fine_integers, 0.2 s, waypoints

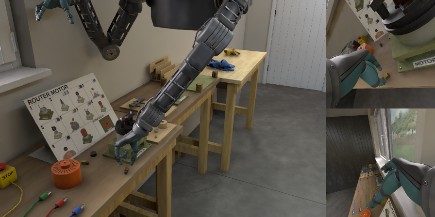R 468 -343 1402, 55 51 -66, 82 -50 29, 96, tips 15 -12 123, 21 106 124, 4 106 125, -13 107 122. L 534 -9 883, 18 9 -98, -41 91 0, 15, tips 15 -26 124, 15 -68 125, 6 -43 75, -10 -40 66. Base. Camera 1352 593 1548, -81 -43 -40, -47 88 -1
46803,-34281,140150,-22984,-14914,-12177,9600,1493,-1204,12306,2112,10564,12424,394,10632,12533,-1255,10667,12163,53394,-861,88282,-6102,28791,695,1530,1460,-2555,12397,1526,-6842,12493,633,-4327,7455,-987,-4024,6621,0,0,0

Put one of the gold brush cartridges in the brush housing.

46801,-34277,140154,-22983,-14909,-12182,9600,1492,-1200,12307,2112,10562,12425,393,10631,12533,-1256,10666,12164,53488,-814,86544,-6117,28755,596,1560,1468,-2559,12398,1505,-6839,12492,627,-4403,7431,-985,-4024,6631,-19,-2,0
